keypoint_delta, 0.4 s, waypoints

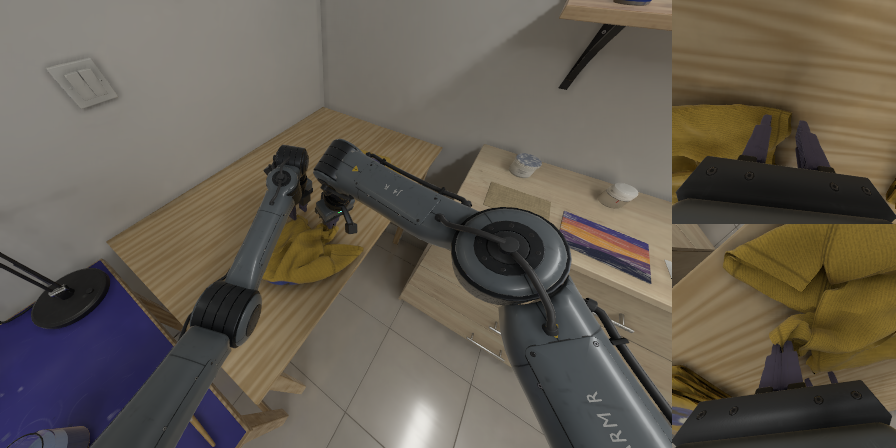R -17 533 424, -14 97 20, -82 0 -58, 3. L -125 549 483, -8 99 7, 65 0 76, 36. Base. Head 2 52. Camera 597, 0 79 62, 100 0 0

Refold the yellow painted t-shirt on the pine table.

R500500500504500503497500497 L499529501500499500500499500 E499500
